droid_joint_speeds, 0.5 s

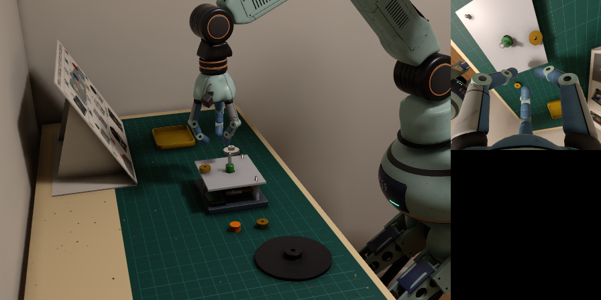R joints -10 23 80 -2 67 63, 522 89 120, -1 -1 -100, 62 -79 0, 34, tips 0 -25 146, 22 12 146, -22 12 146. Torso joints 187. Base. Camera 779 1306 621, -20 -90 -40, -97 23 -3

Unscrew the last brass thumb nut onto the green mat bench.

[-0.13, 0.24, -0.46, -0.01, 0.23, 1.86, 0.77, 0.000, 0.000, 0.000, 0.000, 0.000, 0.000, 0.000, 0.000, 0.000, 0.000, 0.000, 0.000, 0.000]
